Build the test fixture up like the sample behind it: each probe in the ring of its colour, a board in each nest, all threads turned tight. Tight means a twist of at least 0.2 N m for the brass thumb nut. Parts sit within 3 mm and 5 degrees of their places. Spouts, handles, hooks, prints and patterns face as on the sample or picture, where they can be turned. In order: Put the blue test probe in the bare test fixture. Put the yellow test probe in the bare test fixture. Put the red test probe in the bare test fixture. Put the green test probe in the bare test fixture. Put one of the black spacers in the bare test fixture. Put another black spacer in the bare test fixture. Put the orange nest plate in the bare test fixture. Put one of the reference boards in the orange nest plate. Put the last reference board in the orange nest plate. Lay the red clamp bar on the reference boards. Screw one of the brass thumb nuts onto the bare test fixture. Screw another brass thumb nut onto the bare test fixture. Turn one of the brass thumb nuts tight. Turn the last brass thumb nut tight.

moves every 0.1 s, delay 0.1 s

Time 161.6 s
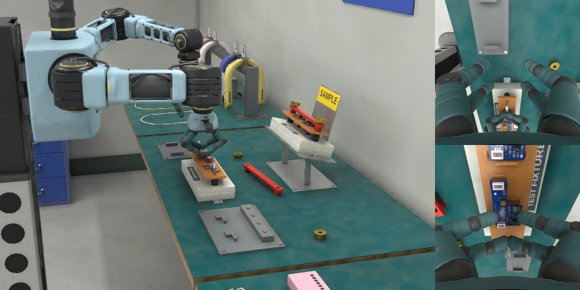C518 R491642658498600509403500476021t519482609i519519609m481506607r481495607e492574577 L480622704500600500597500523042t519529631i519471631m481471631r481529631e418560749

R500500498500501500500
R501501499500502500500
R501503499
R500504499
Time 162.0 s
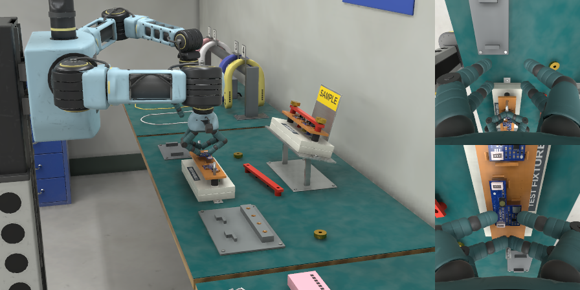C518 R491643658498600509403500477021t519481610i519519608m481506607r481495607e492574577 L480622704500600500597500523042t519529631i519471631m481471631r481529631e418560749

R500505499
R500505499
R499505499
R499504499
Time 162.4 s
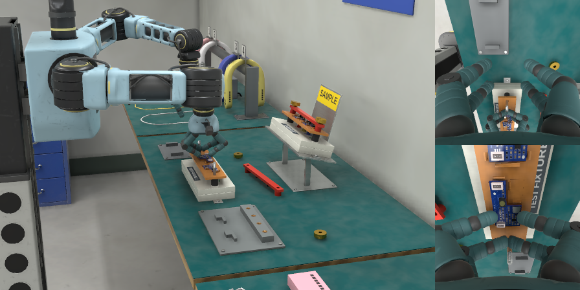C518 R491644658498600509403500478021t519481610i519519608m481506607r481495607e492575578 L480622704500600500597500523042t519529631i519471631m481471631r481529631e418560749

R499503499
hold
hold
hold
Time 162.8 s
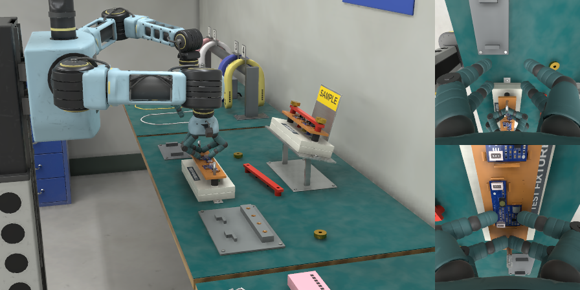C518 R491645658498600509403500478021t519481610i519519608m481506607r481495607e492575578 L480622704500600500597500523042t519529631i519471631m481471631r481529631e418560749

Rt500505497i500494496m500496497r500504497
R500499499t500502499i500498499m500499499r500501499
R500498499t500499500i500501500m500501500r500499500
Rt500496500i500503500m500503500r500497500 L501500497
R499498499t500494500i500505500m500505500r500495500 L507503490500499500500
